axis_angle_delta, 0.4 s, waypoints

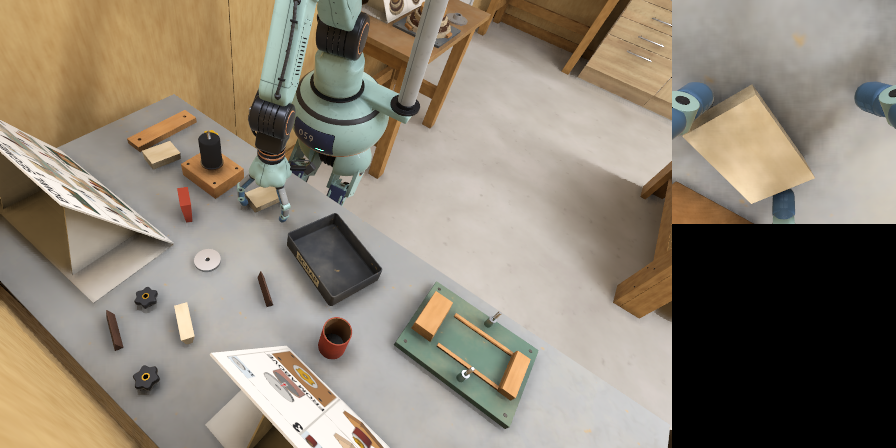R 399 85 876, 1 0 -100, 99 15 1, 102, tips 0 -59 147, 51 29 147, -51 29 147. Base. Camera 917 461 1609, -59 -22 -77, -51 84 16

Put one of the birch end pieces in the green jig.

position: 0.0 0.0 0.0; gripper: 7.7; thumb: 0.0 1.3 0.0; index: 0.0 0.0 0.0; middle: 1.1 -0.6 0.0
